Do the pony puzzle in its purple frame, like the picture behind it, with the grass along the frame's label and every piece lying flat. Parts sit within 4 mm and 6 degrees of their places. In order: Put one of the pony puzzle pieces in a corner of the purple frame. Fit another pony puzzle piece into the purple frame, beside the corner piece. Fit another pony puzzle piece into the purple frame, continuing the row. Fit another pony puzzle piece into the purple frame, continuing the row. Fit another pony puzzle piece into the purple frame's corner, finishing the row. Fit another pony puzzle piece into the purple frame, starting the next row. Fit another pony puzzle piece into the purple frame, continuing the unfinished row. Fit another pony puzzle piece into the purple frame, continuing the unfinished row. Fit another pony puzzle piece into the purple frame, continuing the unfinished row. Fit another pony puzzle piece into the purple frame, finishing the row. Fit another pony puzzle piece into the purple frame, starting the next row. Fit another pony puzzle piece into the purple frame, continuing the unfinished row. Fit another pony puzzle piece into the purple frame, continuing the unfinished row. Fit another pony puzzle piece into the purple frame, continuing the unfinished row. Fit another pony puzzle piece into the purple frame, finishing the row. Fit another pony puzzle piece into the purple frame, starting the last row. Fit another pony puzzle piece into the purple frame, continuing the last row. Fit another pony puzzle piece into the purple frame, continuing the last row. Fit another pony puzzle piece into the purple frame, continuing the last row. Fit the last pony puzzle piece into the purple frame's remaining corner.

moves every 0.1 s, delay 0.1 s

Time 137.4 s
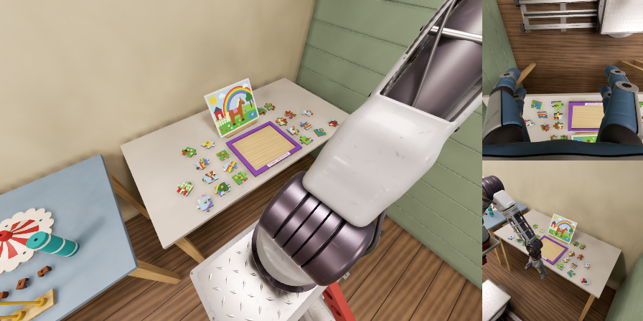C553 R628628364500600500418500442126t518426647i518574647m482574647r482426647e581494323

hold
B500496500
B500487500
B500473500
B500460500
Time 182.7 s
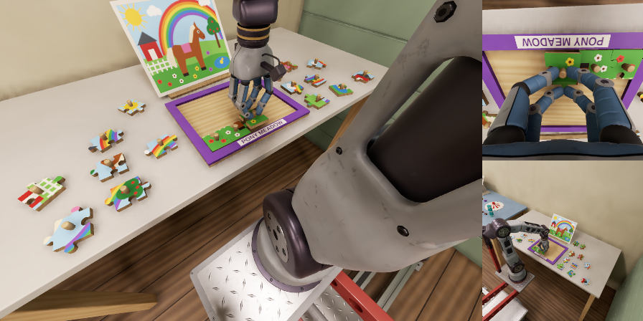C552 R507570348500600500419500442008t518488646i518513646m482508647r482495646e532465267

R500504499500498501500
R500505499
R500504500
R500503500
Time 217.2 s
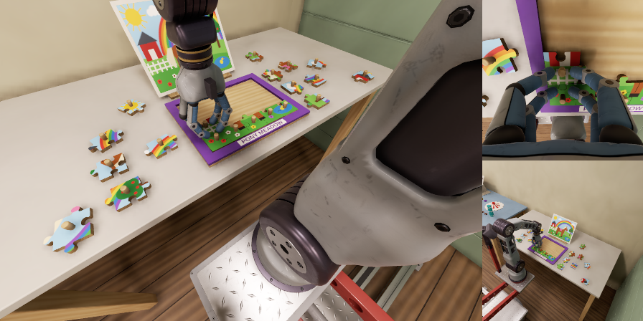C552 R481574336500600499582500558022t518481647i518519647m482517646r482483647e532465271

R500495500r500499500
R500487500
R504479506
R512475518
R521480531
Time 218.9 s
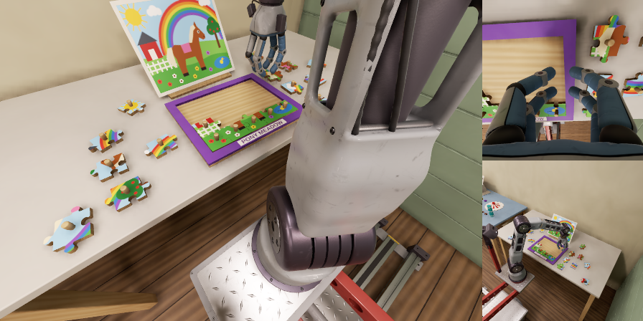C552 R521563392500600499583501555020t518482647i518518647m482517646r482482647e527469304

R524504535
R518507526
R512510518
R506510510
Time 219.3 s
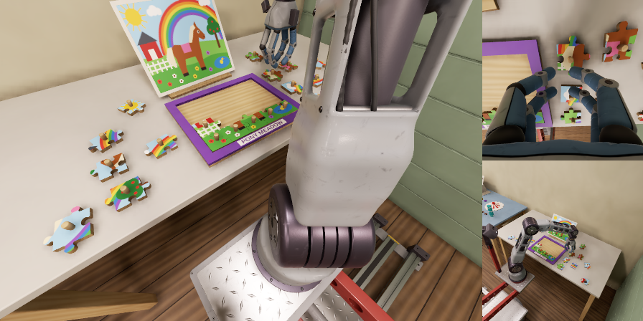C552 R531565407500600499583501555020t518482647i518518647m482517646r482482647e529473318

R502506504501501500500
hold
hold
hold
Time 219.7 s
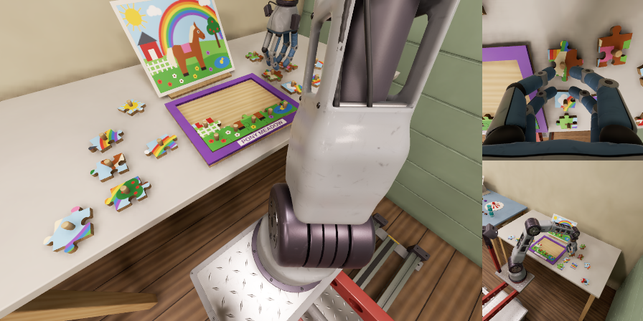C552 R533568410500600500584500554020t518482647i518518647m482517646r482482647e530474320

hold
R500506500
R500512500
R501516500
R501516500500499499500t500502500i500498500m500499500r500502500
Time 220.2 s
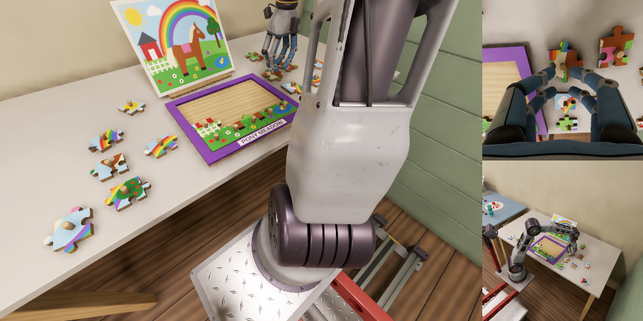C552 R533569410500600500584500554020t518482647i518518647m482517646r482482647e530475321

R500514500t500505500i500495500m500496500r500505500
R499511500500500500500t500505500r500505500
R500506500t500505500i500495500m500496500r500505500
Rt500505500i500495500m500496500r500505500
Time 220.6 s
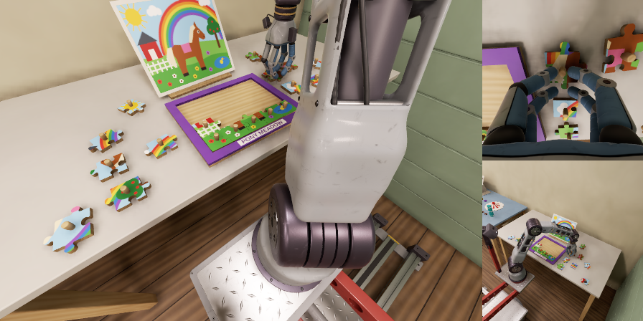C552 R533576410501600500583500555013t518486647i518515647m482515646r482486647e530476323

Rt500501500i500495500m500496500r500505500
Ri500500499m500496501r500505500
Rt500499499i500500499m500496500r500505500
Rm500495500r500505500
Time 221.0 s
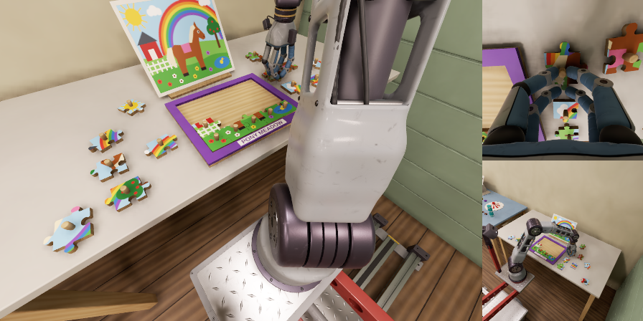C552 R533576410500600500584500555009t518487647i518513647m482511646r482491647e530476323

Rm500494500
Rt500504499i500496498m500496498r500504498
Rt500507498i500491497m500492496r500508496
Ri500491497
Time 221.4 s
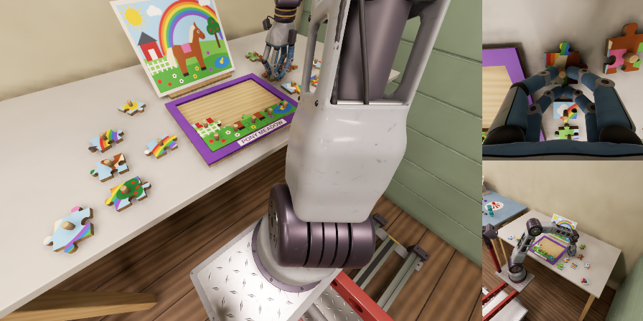C552 R533576410500600500584500555010t518487646i518513646m482507647r482494647e530476323

Rr500508496
R500499500
R500492500
R499483499t500506498
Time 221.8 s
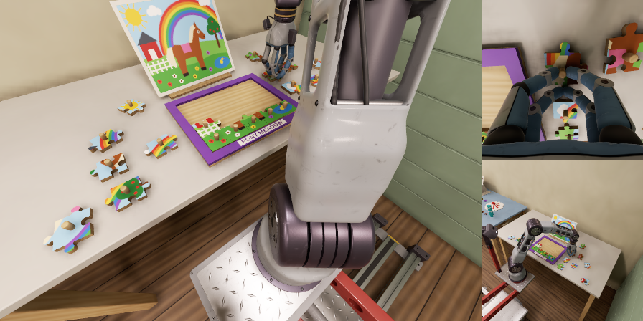C552 R533576410500600500584500555008t518489646i518512646m482507646r482495646e530476323

R496472493
R491467484
R483472470500499500500
R475483459
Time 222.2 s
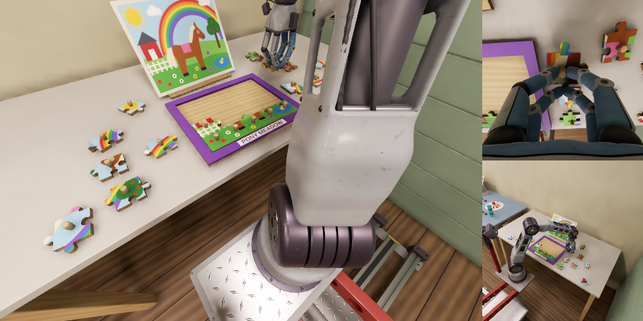C552 R530564405500600500584499555007t518489646i518512646m482507646r482495646e529473317

R470492452
R470497450500499500500
R470500450
R470500450499499500500
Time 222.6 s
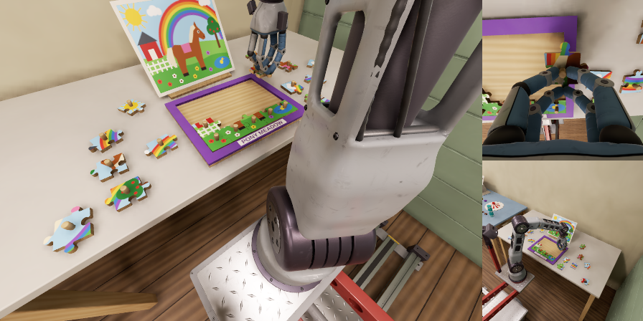C552 R518562386501600501583499556007t518489646i518512646m482507646r482495646e527467299

R470500450
R471500450499499501500
R471500450
R471500451499499501500
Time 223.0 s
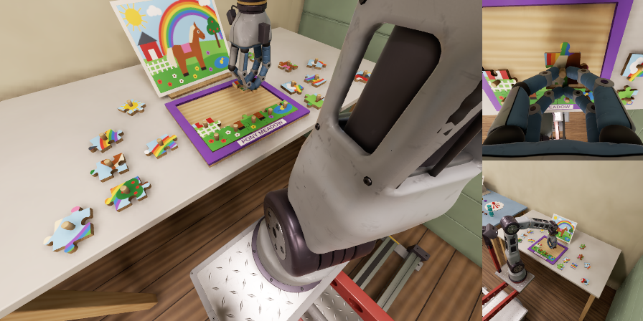C552 R506562365501600500582499557007t518489646i518512646m482507646r482495646e527465282

R473502455
R476505461
R482511471
R488516481
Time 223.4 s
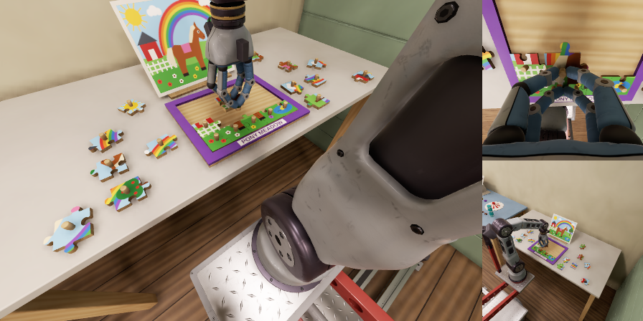C552 R495563347501600500582499558007t518489646i518512646m482507646r482495646e532465269

R494517491500499500500
R498514497
R500508500
hold
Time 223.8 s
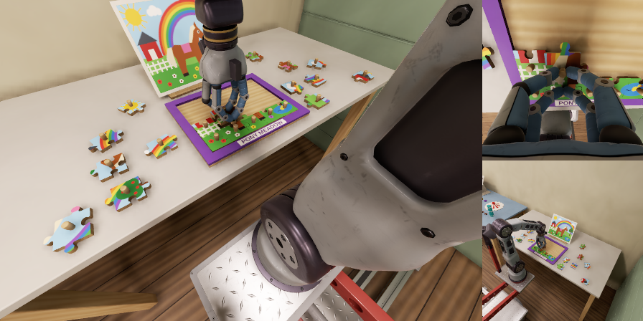C552 R493569344501600500581499558007t518489646i518512646m482507646r482495646e533465269

hold
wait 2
R499502500499501501500
R499504500
R499504500499501501500
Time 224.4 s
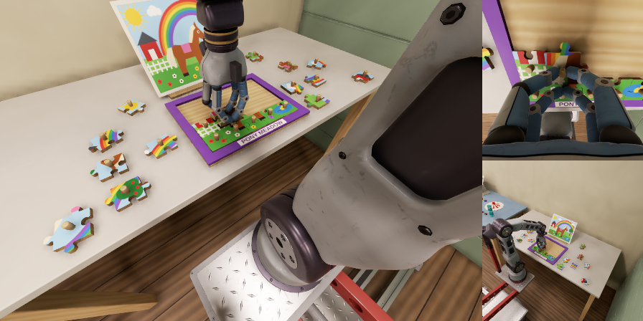C552 R493570344500600499582500558007t518489646i518512646m482507646r482495646e532465269

R500503500
R500503500
R500503500
R500503500
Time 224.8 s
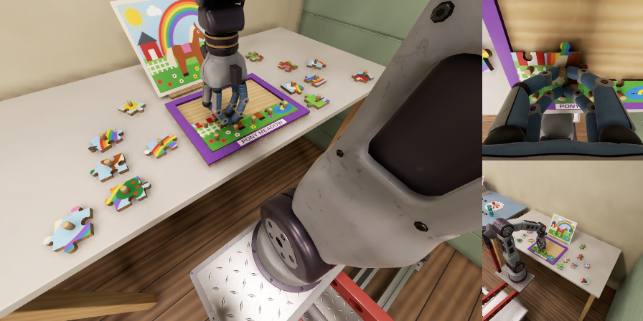C552 R492572344499600499582501557007t518489646i518512646m482507646r482495646e532465270

R500504500
R500504500
R500504500
R501503500
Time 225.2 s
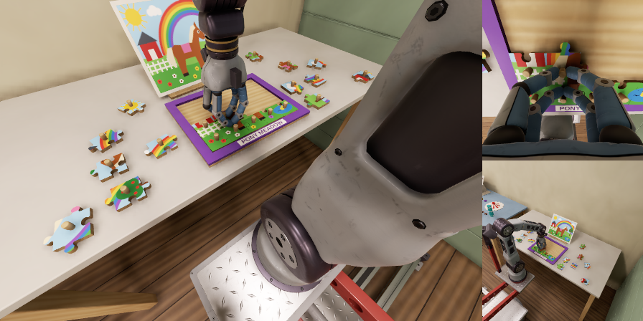C552 R492573344499600499582501557007t518489646i518512646m482507646r482495646e531465271

hold
R500501500
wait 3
Rt500503499i500496499m500496499r500504499
Rt500501500i500499500m500499500r500501500
Rt500499500i500501500m500501500r500499500
hold
Rt500499499i500501499m500501499r500499499
Rt500498500i500501500m500501500r500499500
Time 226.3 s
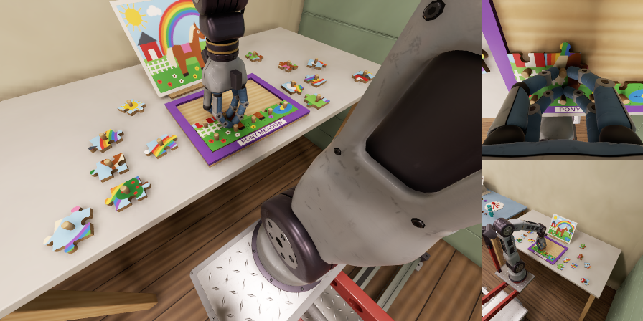C552 R493574344499600499582501557011t518488647i518514647m482508646r482493647e531465271

Rt500494500i500505500m500505500r500495500
Rt500494500i500506500m500509500r500490500
Rt500496500i500506500r500490500
Rt500499500
hold
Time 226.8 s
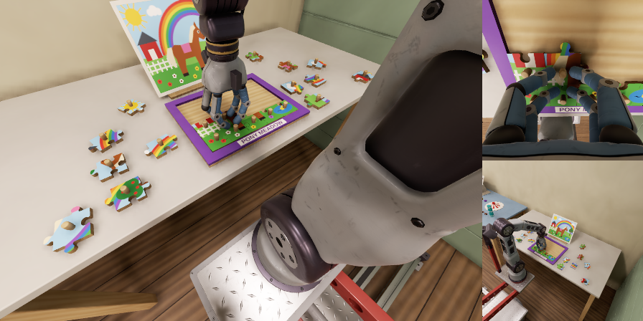C552 R493574344499600499582501557021t518482646i518519646m482515646r482486646e531465271

hold
R500495500
R500486500
R505478506500498500500i500499500
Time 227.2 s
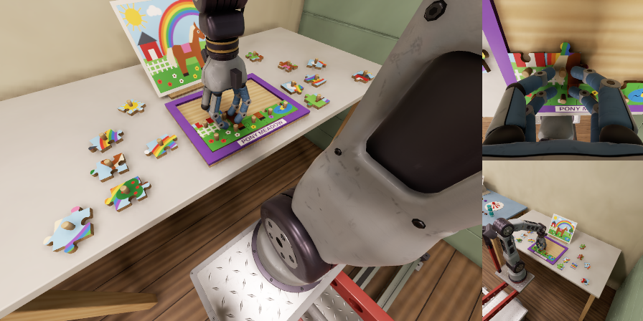C552 R493573344499600499582501557023t518482647i518521646m482517646r482482647e531465271

R513474518501493500500
R522479532500487500500i500498500
R529488543500481500500i500498500
R534497550500476500500
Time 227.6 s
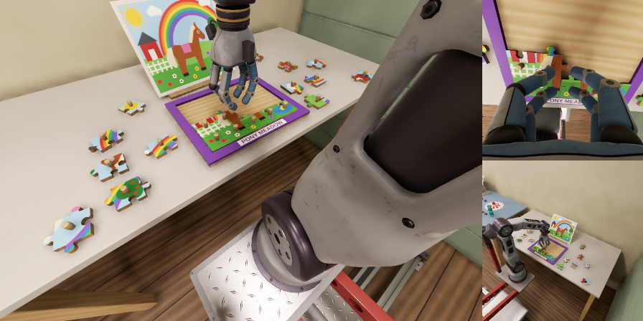C552 R498563352499600499574501567022t518482647i518519646m482517646r482482647e530464269

R536499553501472500500
R536500554501470499500
R536501554501468499500
R535501554501466499500
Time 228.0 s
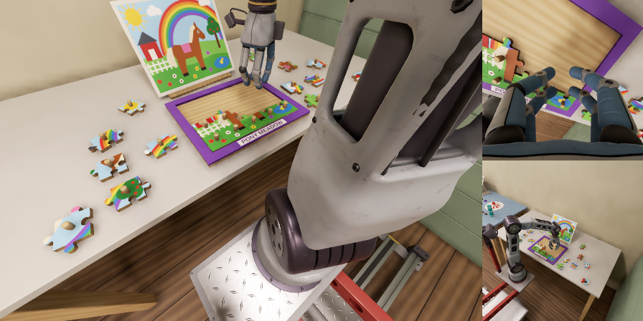C552 R514563374499600499542501591021t518482647i518518646m482518646r482482647e527465285

R535501554501465499500
R534500555501465499500
R533501555501465499500
R532500554501466500500
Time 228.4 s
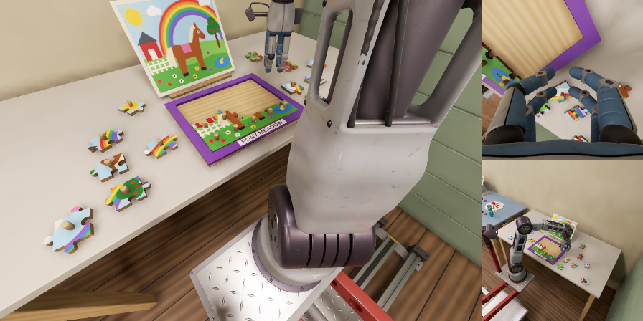C552 R528563397500600499494501600020t518482647i518518646m482518646r482482647e528469305

R532500553501468500500
R531501552501472499500
R529501549501475499500
R526502544501480499500
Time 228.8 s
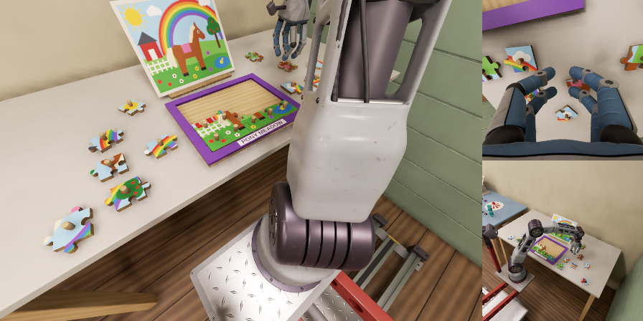C552 R541563419500600499452500588020t518482647i518518646m482518646r482482647e533477325

R523504537501485500500
R516507528501491500500
R511511517500495500500
R505510509
